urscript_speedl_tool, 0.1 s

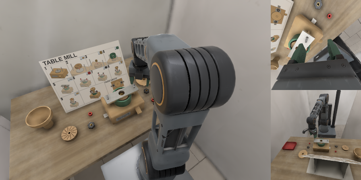R 23 465 453, 1 100 1, 98 0 -20, 66. Base. Camera 662, 0 76 65, 100 0 0

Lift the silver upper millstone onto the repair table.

speedl(in_tool([-0.125, -0.146, -0.005, 0.00, 0.00, 1.78]), a=5)
rq_move(76)
set_base([0.000, 0.000, 0.00])
